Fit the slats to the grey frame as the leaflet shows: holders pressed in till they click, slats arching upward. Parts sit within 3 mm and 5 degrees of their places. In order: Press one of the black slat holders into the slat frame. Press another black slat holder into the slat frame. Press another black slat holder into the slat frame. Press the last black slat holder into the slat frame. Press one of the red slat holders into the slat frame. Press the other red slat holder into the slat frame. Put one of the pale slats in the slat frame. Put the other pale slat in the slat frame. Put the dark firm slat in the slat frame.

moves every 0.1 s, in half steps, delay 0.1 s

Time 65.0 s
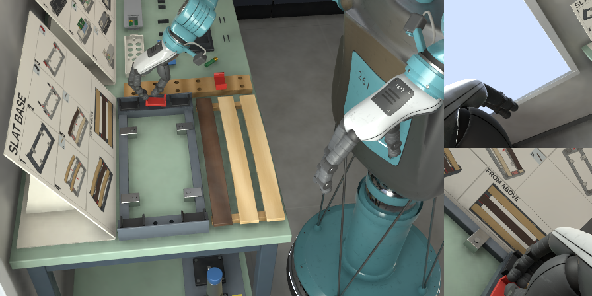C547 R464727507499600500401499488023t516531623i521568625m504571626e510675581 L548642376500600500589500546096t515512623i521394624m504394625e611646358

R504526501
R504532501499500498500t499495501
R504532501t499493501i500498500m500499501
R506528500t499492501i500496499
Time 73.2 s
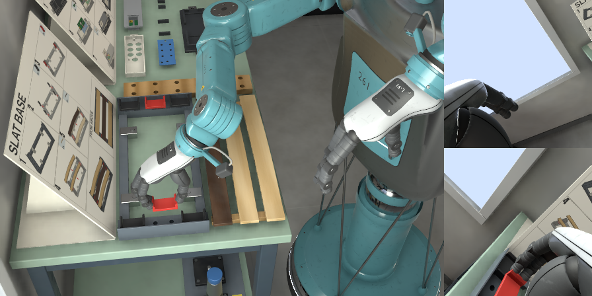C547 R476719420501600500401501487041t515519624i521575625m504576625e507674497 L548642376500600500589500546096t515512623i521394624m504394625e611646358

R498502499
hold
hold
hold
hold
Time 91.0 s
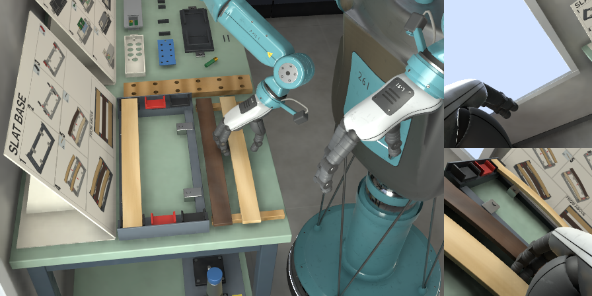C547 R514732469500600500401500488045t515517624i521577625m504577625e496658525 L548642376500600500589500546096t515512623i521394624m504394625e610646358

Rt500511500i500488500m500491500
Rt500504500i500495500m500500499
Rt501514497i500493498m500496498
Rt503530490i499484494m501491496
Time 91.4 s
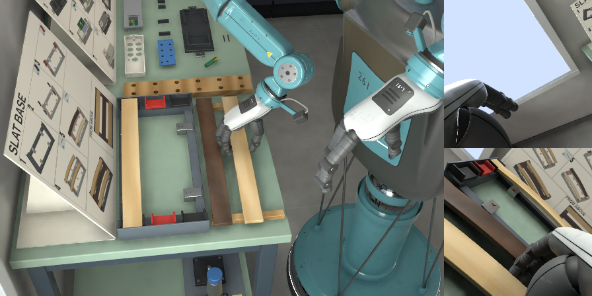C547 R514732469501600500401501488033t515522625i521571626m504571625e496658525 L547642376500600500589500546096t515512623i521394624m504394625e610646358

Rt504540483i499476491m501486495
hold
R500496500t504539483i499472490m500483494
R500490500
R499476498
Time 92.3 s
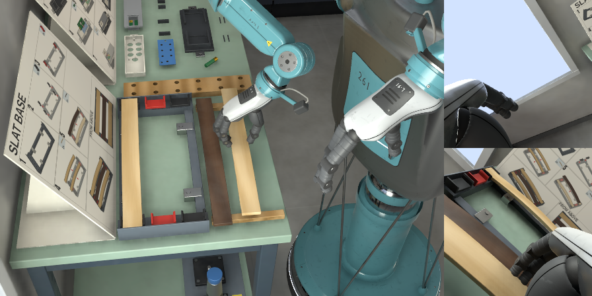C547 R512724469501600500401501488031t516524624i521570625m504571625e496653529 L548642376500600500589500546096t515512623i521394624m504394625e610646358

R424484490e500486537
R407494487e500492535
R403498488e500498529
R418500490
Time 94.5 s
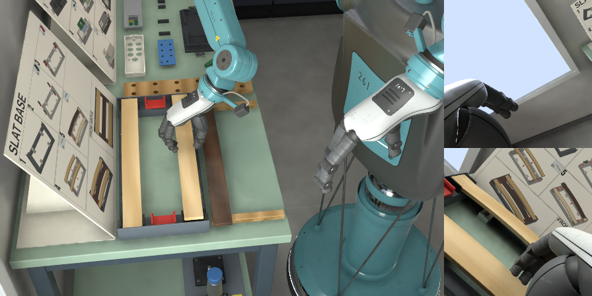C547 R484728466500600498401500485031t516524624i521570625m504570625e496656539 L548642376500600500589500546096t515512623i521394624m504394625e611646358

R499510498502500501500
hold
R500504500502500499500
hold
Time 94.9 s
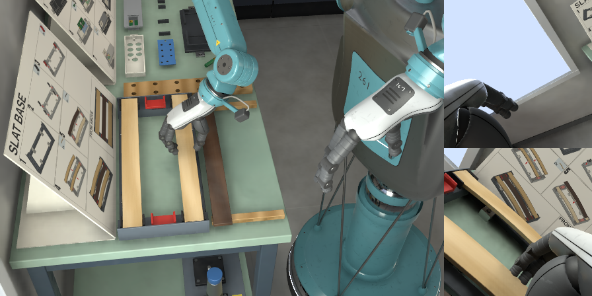C547 R484729466499600499401499486031t516524624i521570625m504570625e495656537 L548642376500600500589500546096t515512623i521394624m504394625e611646358

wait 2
R500502500t501521494i500486497m500492498
Rt500499500i500499500m500499500
Ri500501500m500501500
R500506500t500499500i500502500m500502500
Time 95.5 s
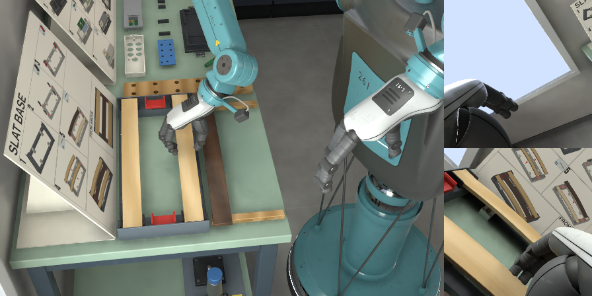C547 R484729466500600500401500486035t516521624i521571625m504571626e495656537 L547642376500600500589500546096t515512623i521394624m504394625e610646358

R498512501t500499500i500502500m500502500
R494516500t500498500i500502500m500503500e499502498
R491514498t500491500i500508500m500508500
R493510498t500485499i500513500m500513500
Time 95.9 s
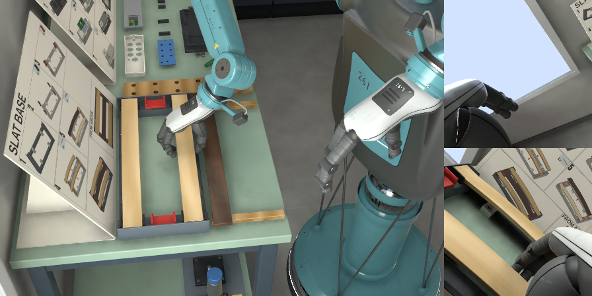C547 R483731466500600500401500486042t515518625i521575625m504575626e495657537 L547642376500600500589500546096t515512623i521394624m504394625e611646358

R502506499i500511500m500510500
R513504502t500494500i500505500m500505500
R521502502t500500501
R521498502
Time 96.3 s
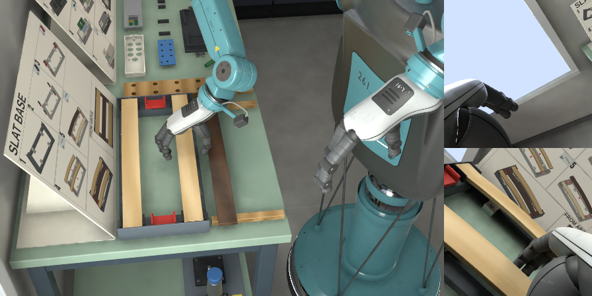C547 R485732466500600500401500486062t515507624i521585625m504585626e495658536 L547642376500600500589500546096t515512623i521394624m504394625e610646358

R515488502t500502500
R504476501
R502460499
R506448500e504468507
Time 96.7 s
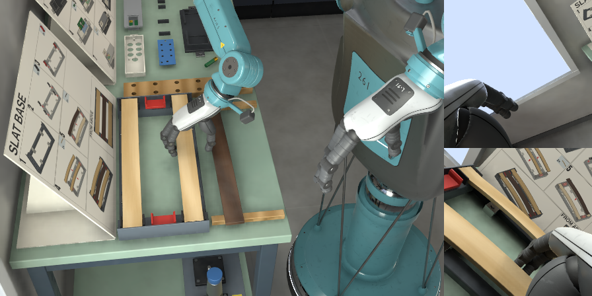C547 R487728466500600500401500486060t515510624i521585626m504585626e496656537 L547642376500600500589500546096t515512623i521394624m504394625e610646358

R521454502e506468498
R541468505
R558484506500502500500
R564496507
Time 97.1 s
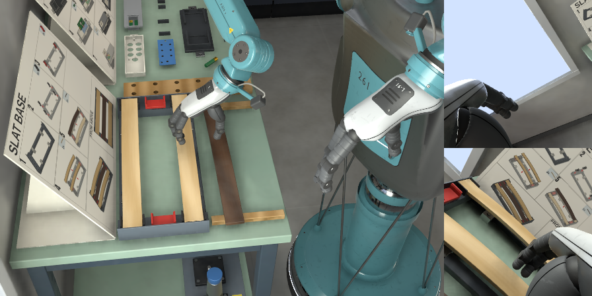C547 R495720467499600500401499486060t515510624i521585626m504585626e496651537 L547642376500600500589500546096t515512623i521394624m504394625e611646358

R552500506502502499500
R535500505502502499500
R517502501
hold
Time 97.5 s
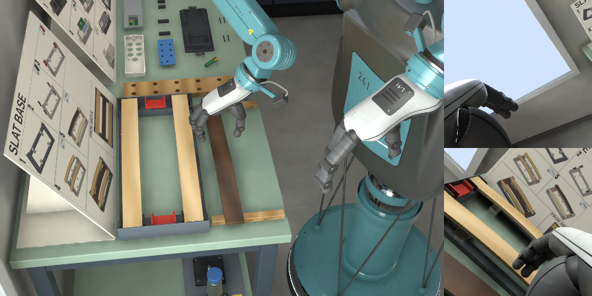C547 R503720468499600500401499488060t515510624i521585626m504585626e496651533 L548642376500600500589500546096t515512623i521394624m504394625e610646358

hold
hold
R500506500499498498500t500503500i500498500m500497500
R500514500t500505500i500495500m500495500
R500528500500496500500m500495500e499510496
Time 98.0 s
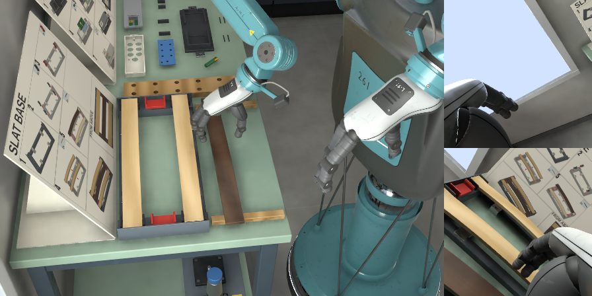C547 R503721468500600500401500487058t516511624i521584626m504584626e496652533 L548642376500600500589500546096t515512623i521394624m504394625e611646358

R501538498500496500500t500505500i500495500m500494500e498516492
R501542498i500498500m500498499e497522490
R500542500t501516498i499489499m500494499
R500532500t500502500i500498500m500498500
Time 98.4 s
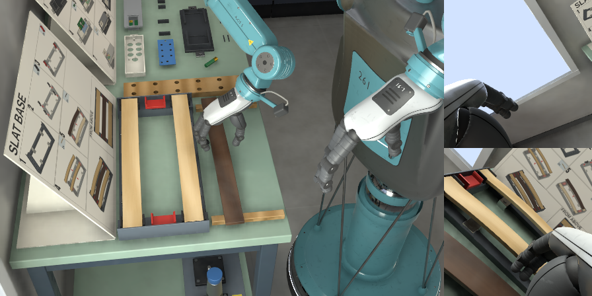C547 R503729467500600500401500485047t516516624i521579626m504578625e496656532 L548642376500600500589500546096t515512623i521394624m504394625e611646358

R500518500t500514498i500490498m500494499
R500508500t499493501i500504500m500501500
R500504500m500502500
Rt499492501
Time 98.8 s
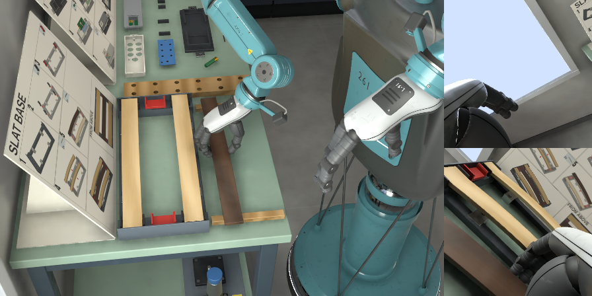C547 R503733467500600500401500485038t515521624i521574625m504575625e496658531 L548642376500600500589500546096t515512623i521394624m504394625e610646358

Rt500496500
Rt500499500
Rt500508500i500495500m500495500
Rt500513500i500489500m500489500
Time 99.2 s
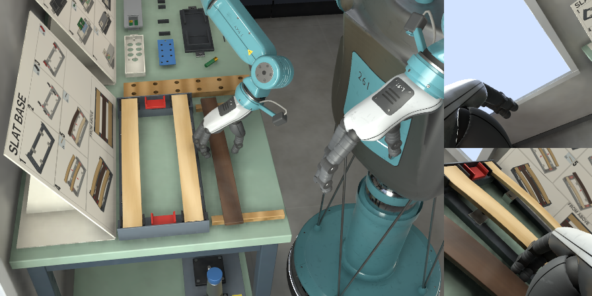C547 R503733467500600500401500485044t515517625i521576625m504576625e496658531 L547642376500600500589500546096t515512623i521394624m504394625e610646358

Rt500513500i500489500m500488500
Rt500500499i500498500m500501500
Rt502516495i500493498m500498498
Rt503532489i500484495m500493496
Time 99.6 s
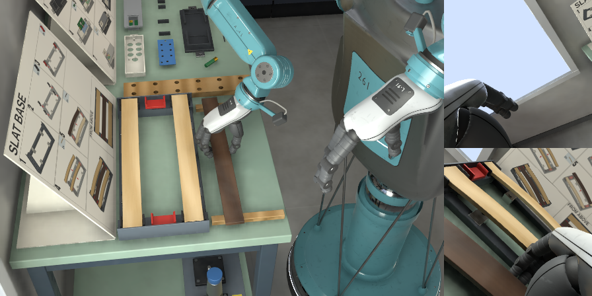C547 R503733467500600500401500485035t515522624i521571625m504572625e496658531 L547642376500600500589500546096t515512623i521394624m504394625e610646358

Rt505541483i499476491m500487495
Ri499475491
R500496500t504539483i499473490m501484494
R500488500m501484495
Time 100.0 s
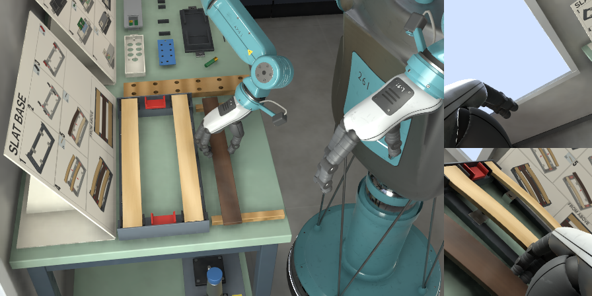C547 R503733468500600500401500485031t515525624i520571625m504572625e495658531 L547642376500600500589500546096t515512623i521394624m504394625e610646358

R500476500
R500464500
R489458499
R470458496
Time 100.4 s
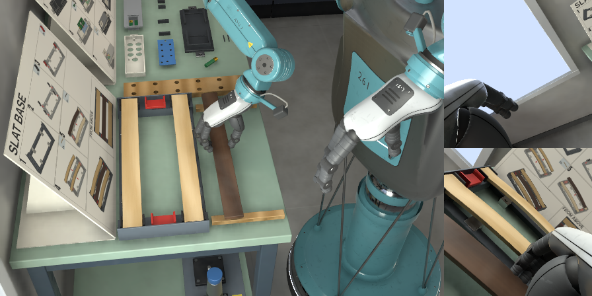C547 R503726467500600500401500485031t515525624i521571625m504572625e496654533 L548642376500600500589500546096t515512623i521394624m504394625e610646358

R440470492e503478524
R409484488500502500500e502488522
R392494485500504500500e499502519
R388498486e499506511
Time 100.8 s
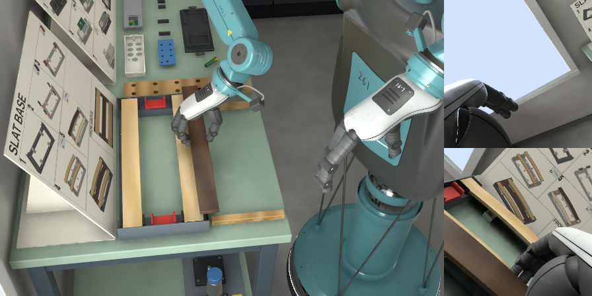C547 R486722465501600500401501486031t515525624i521571625m504571625e496652537 L547642376500600500589500546096t515512623i521394624m504394625e611646358

R403500488498502501500e499504504
R431500491
R463500494
R487500498
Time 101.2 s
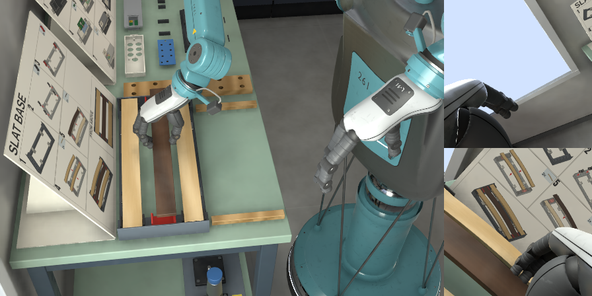C547 R470722463501600500401501487031t515525624i521571625m504571625e496653538 L547642376500600500589500546096t515512623i521394624m504394625e610646358

hold
R500500500
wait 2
R500508500497502503500
R500516500493500504500
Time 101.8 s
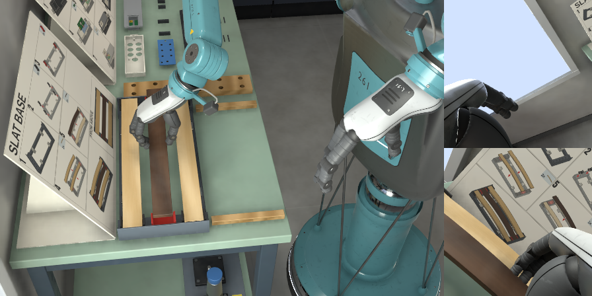C547 R470722463500600499401500487031t515525624i521571625m504571625e496653538 L547642376500600500589500546096t515512623i521394624m504394625e610646358

R502520499492500502500
R502518499496500501500
R501512502
R499508504
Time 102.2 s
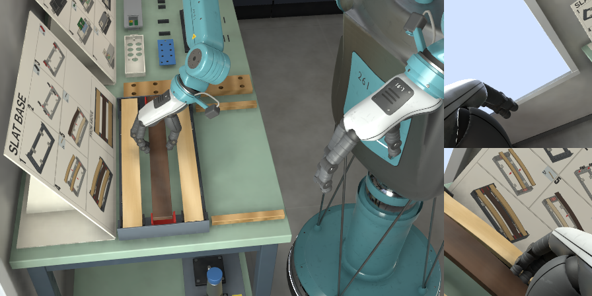C547 R470726463498600495401498488031t515525624i521571625m504571625e496656539 L547642376500600500589500546096t515512623i521394624m504394625e610646358

R498506507502500501500
R500506506504500501500
R501506502506500500500
R500510500
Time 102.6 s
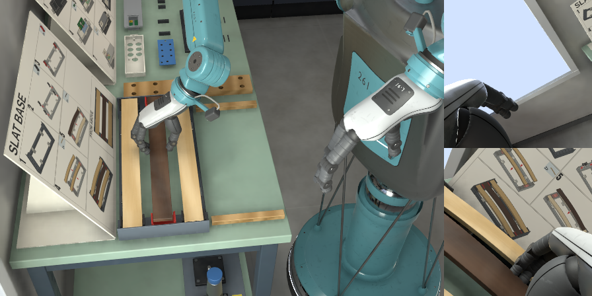C547 R470727464498600497401498487031t515525624i521571625m504571625e495656538 L548642376500600500589500546096t515512623i521394624m504394625e611646358

R499510498504500501500
R499508498504500501500
hold
R500502500
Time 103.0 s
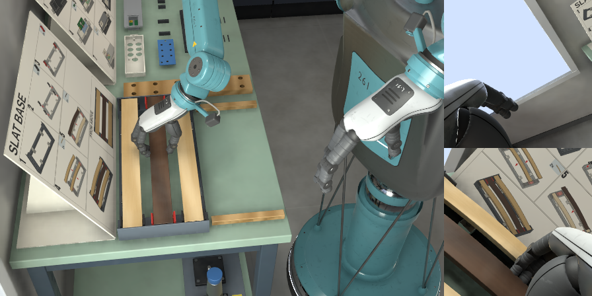C547 R470729464498600501401498487031t515525624i521571625m504571625e495657536 L548642376500600500589500546096t515512623i521394624m504394625e610646358

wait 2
Rt501521494i500486497m500492498
R500500500t500499500i500499500m500499500
Ri500501500m500501500
R500496500t500499500i500502500m500502500
R500478500t500499500i500502500m500502500
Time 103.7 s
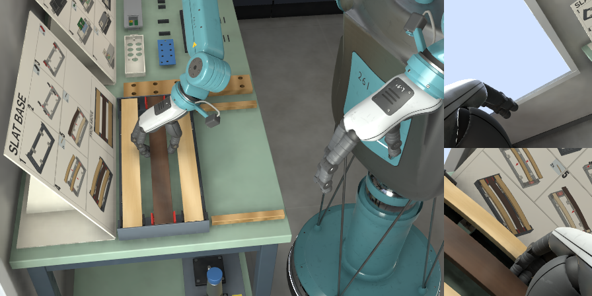C547 R470729464498600501401498487036t515522624i521573625m504573625e495657536 L547642376500600500589500546096t515512623i521394624m504394625e610646358

R500454500t500498500i500502500m500503500e504472505
R507422504t500492500i500507500m500506500e508452512
R518400512t500493500i500505500m500504500e511444524
R538410525499500498500t500495500i500502500m500502500
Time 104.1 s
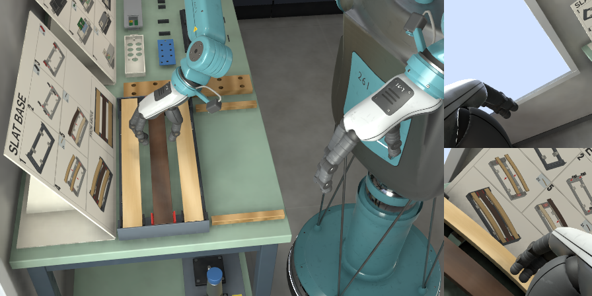C547 R472714465497600500401497487047t515516624i521578625m504578626e497648539 L547642376500600500589500546096t515512623i521394624m504394625e611646358

R557440538t500499500
R568472543501502498500
R568492543501502496500
R554500535e507492525
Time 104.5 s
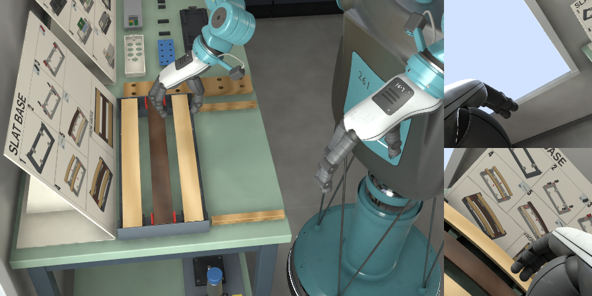C547 R485706473499600500401499488048t515515624i521578625m504578626e499644547 L547642376500600500589500546096t515512623i521394624m504394625e611646358

R534502524e504494515
R518502512e502498506
Re501498502
hold
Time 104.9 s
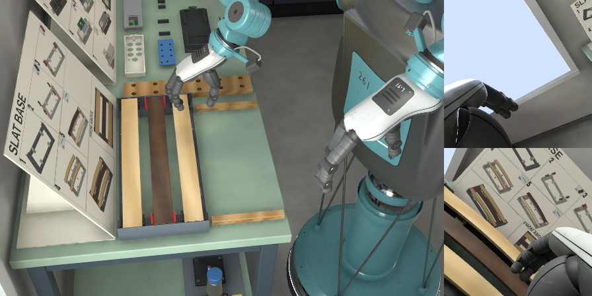C547 R490706476500600500401500488048t515515624i521578625m504578626e499643550 L547642376500600500589500546096t515512623i521394624m504394625e611646358

hold
hold
hold
hold
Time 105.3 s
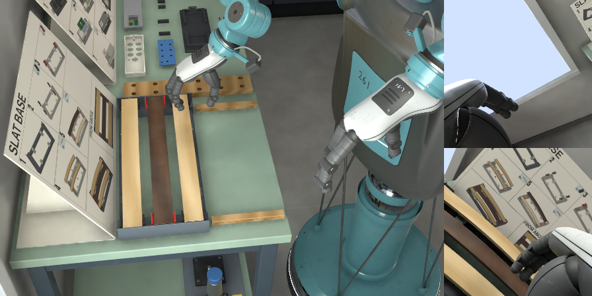C547 R489706476500600500401500488048t515515624i521578625m504578626e499643550 L547642376500600500589500546096t515512623i521394624m504394625e611646358

hold
hold
hold
hold
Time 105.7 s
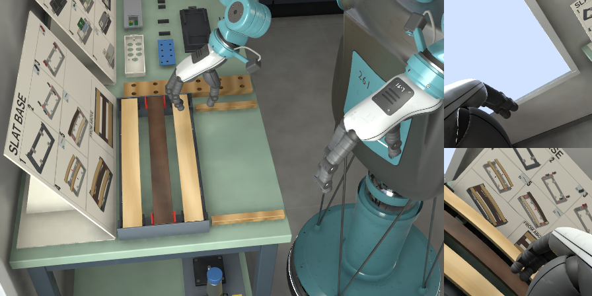C547 R489706476500600500401500488048t515515624i521578625m504578626e499643550 L547642376500600500589500546096t515512623i521394624m504394625e611646358

done
